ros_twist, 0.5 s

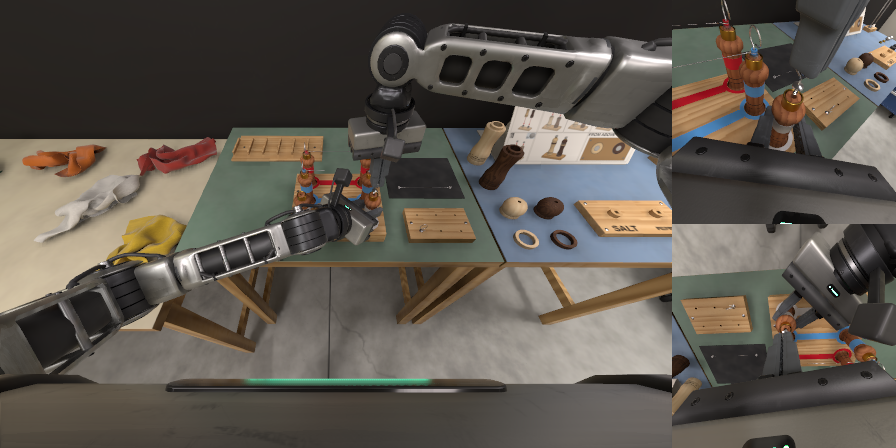R 436 -81 179, 0 -3 -100, -17 99 -3, 1. L 438 -81 90, 62 -63 -47, -71 -70 0, 27. Base. Head 0 55. Camera 112 0 489, 57 0 -82, 0 -100 0

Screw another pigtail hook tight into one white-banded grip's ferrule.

right_twist: {linear: {x: -0.001, y: 0.000, z: -0.025}, angular: {x: 0.00, y: 0.00, z: 0.00}}
right_gripper: {position: 0.000}
left_twist: {linear: {x: 0.000, y: 0.000, z: 0.000}, angular: {x: 0.00, y: 0.00, z: 0.00}}
left_gripper: {position: 0.000}
cmd_vel: {linear: {x: 0.000, y: 0.000}, angular: {z: 0.000}}
head: {pan: 0.00, tilt: 0.00}
